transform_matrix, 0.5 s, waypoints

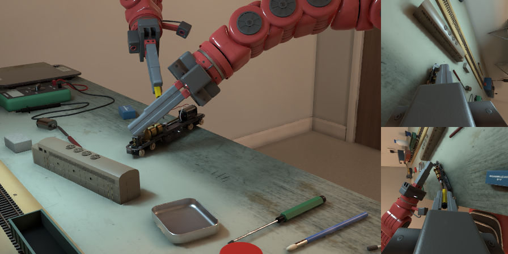R 542 -304 929, 33 75 -57, -23 -52 -82, 10. L 653 -186 899, 79 -22 -57, 44 -45 78, 0. Camera 991 447 1140, -54 -78 -32, -82 58 -3
right matrix: 0.916 -0.230 0.328 0.542 -0.400 -0.522 0.753 -0.304 -0.002 -0.822 -0.570 0.929; gripper: 0.010
left matrix: 0.431 0.435 0.790 0.653 0.865 -0.449 -0.225 -0.186 0.257 0.780 -0.570 0.899; gripper: 0.000

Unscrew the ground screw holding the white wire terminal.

right matrix: 0.915 -0.232 0.330 0.546 -0.403 -0.524 0.750 -0.297 -0.002 -0.820 -0.573 0.920; gripper: 0.001
left matrix: 0.431 0.438 0.789 0.653 0.865 -0.450 -0.223 -0.186 0.257 0.779 -0.573 0.898
